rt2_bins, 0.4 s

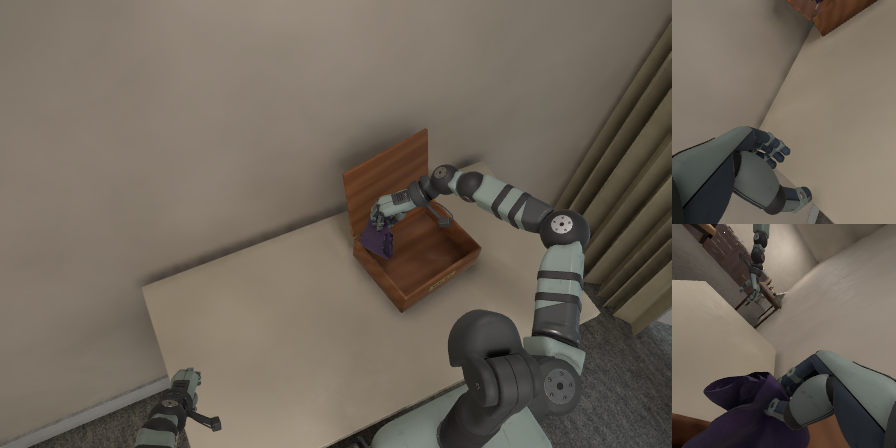R 581 -164 224, 7 30 -95, 25 92 31, 7, tips 11 22 105, 18 42 105, 2 42 107, -12 41 104. L 413 379 122, 1 1 -100, -92 39 -1, 45, tips 13 -10 104, 17 -68 105, 4 -68 105, -11 -68 102. Base. Camera -41 287 1375, 49 -26 -83, -43 -90 3

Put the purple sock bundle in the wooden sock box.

0 140 97 127 125 128 122 255 128 128 128 128 128 128 128 128 128 130 124 126 128 128 128 128 128 128 112 128 128 128 128 128 128 128 128 128 128 128 128 128 128 128
